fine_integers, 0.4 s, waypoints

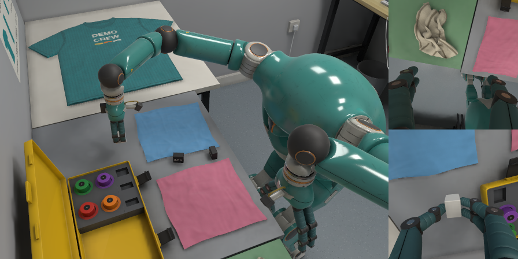R 617 -261 868, 4 -1 -100, 32 95 1, 23, tips 0 -20 145, 12 19 146, -12 20 146. L 415 311 1012, 0 0 -100, 0 -100 0, 126, tips 0 75 145, 12 -74 147, -12 -74 147. Base. Camera 790 581 1689, -34 -63 -70, -88 48 0
61673,-26136,86807,5051,30559,-5,2291,0,-2022,14475,1151,1923,14617,-1152,2036,14594,41512,31149,101186,-31410,-8,2,12610,0,7514,14545,1152,-7403,14656,-1152,-7403,14656,0,0,0

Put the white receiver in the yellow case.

64358,-19449,86971,2892,30820,2,917,0,-622,13945,1152,800,14259,-1152,1014,14246,41571,31115,101144,-31418,-7,1,12610,0,7514,14545,1152,-7403,14656,-1151,-7403,14656,79,-6,0
